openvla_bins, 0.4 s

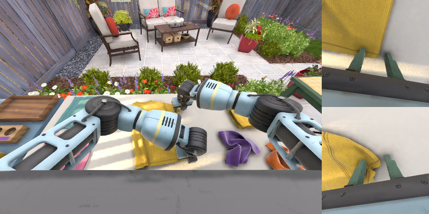R 121 15 711, -1 47 88, 98 -17 10, 44. L 119 242 533, 0 62 79, 98 -15 11, 45. Base. Head 0 52. Camera 1362, 0 -62 -78

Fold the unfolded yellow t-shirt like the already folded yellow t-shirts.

124 128 127 128 128 128 82 125 128 127 127 128 128 86 128 128 128 128 128
